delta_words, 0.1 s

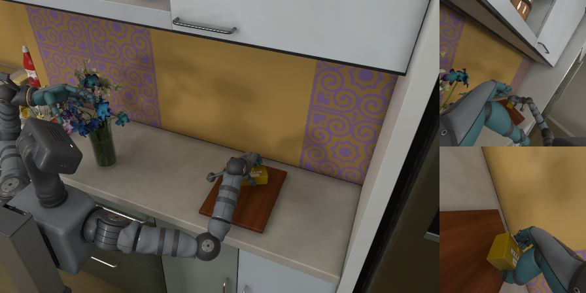R 116 980 1035, 46 87 18, -6 -17 98, 58, tips 15 9 124, 21 81 125, 4 83 125, -12 86 121, -27 79 109. L -436 653 978, 75 35 -56, -65 27 -70, 96, tips 15 12 123, 21 -106 124, 4 -106 125, -13 -107 122, -28 -104 102. Camera 1070, 0 63 77, 100 0 0

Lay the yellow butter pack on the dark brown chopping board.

R down 14 tipaway 0 close 15t499512499i499494499m500496499r500498500l500500500 L right 0 tipaway 0
